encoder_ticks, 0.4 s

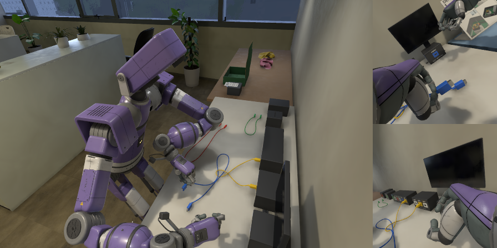R joints 28 51 4 100 111 -63 -7, 460 -242 140, -10 79 -60, 94 28 21, 9, tips 17 30 107, 18 64 108, 6 44 74, -10 40 67. L joints 90 7 -108 133 10 -110 110, 318 -90 66, 22 -11 -97, -96 17 -23, 0, tips 16 -37 107, 19 -51 108, 6 -44 63, -10 -43 56. Torso joints 446. Base. Camera 574 -649 817, -33 75 -57, 93 36 -6
2364,2628,2092,3181,3307,1336,1964,9,17,30,107,18,64,108,6,44,74,-10,40,67,3072,2129,821,3563,2162,791,3298,0,16,-37,107,19,-51,108,6,-44,63,-10,-43,56,446,0,0,2048

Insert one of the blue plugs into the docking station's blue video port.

2364,2628,2092,3181,3306,1336,1964,9,17,30,107,17,64,108,6,44,74,-10,40,67,3024,2236,946,3593,2249,834,3353,0,20,-56,94,23,-33,93,6,-44,63,-10,-43,56,446,0,0,2048
